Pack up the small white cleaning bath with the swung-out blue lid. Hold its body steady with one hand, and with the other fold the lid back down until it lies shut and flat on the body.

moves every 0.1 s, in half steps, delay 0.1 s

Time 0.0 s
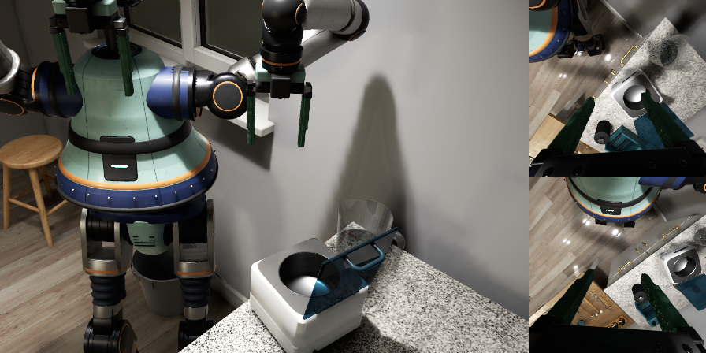C535 R435580423500600499600500502080e370543440 L509607432500600500600500501080e544565492

hold
R507512498497496497500 L504500493498498499500
R520528496492488493500 L512502481496494499500
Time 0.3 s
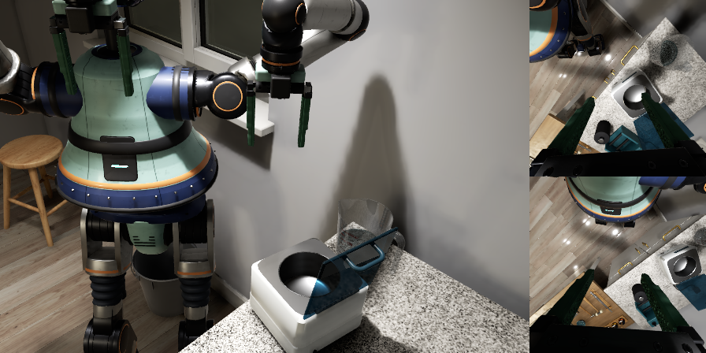C535 R435580423500600499600500502080e370543440 L509607432500600499600500501080e544565492

R529546494489480491500 L519504472493492499500
R539560492486474488500 L526506461491488498500
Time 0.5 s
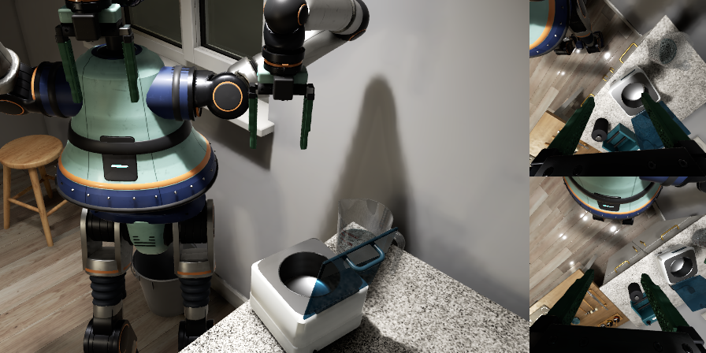C535 R437584422503600496600497508080e369544439 L511607430501600497600500504080e544565491

R545568491483470485500e492512482 L528506456490486496500
R546570490483470485500e493512483 L528506456490486496500
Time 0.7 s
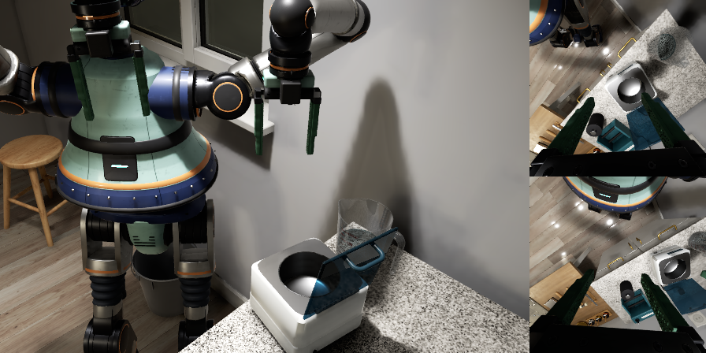C535 R442591421508599491598493519080e368545437 L514608425502600494600499509080e545565490

R545568491485470484500 L530504457490488496500
R545566491485470484500 L530506457490488496500
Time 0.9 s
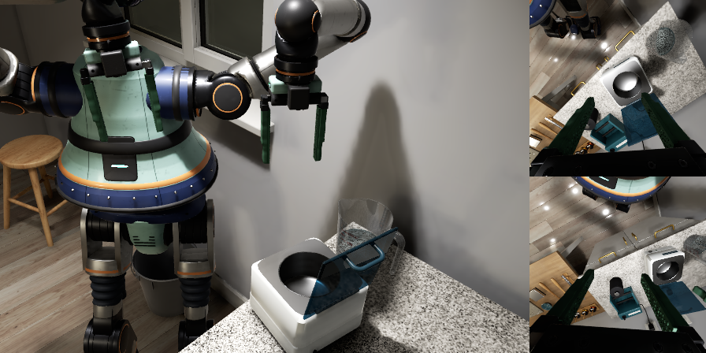C535 R447599420515598486595490530080e368547435 L517609420503600491599498514080e545565489

R546568490482470484500 L528506456490486496500
R546568493483472485500 L527506457490486496500
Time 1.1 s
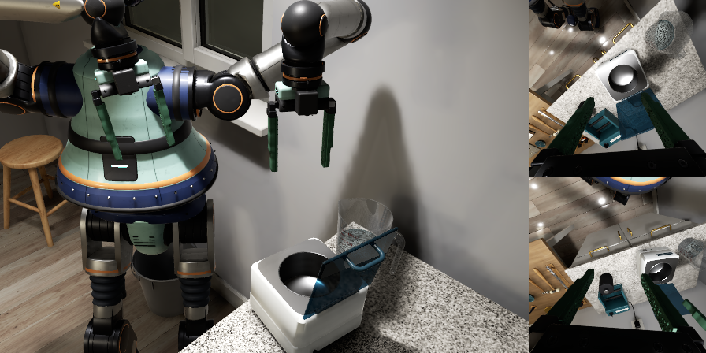C535 R452607418523596482590487542080e368549432 L520609415505599487598498519080e545565487

R545566494483472485500e512518481 L528504458490488496500
R546568493483470485500e513518482 L530504457490488496500
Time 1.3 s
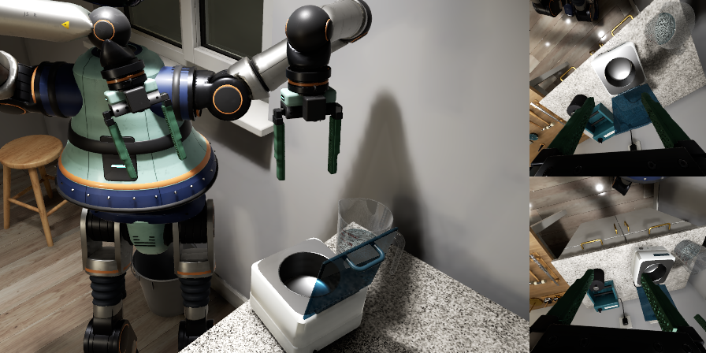C535 R457614417529593478584486552080e369551430 L523610411507598484597497524080e544564486

R546568493485470484500e516520482 L530506457490486496500
R545566494485470484500e520522480 L528506456490486496500
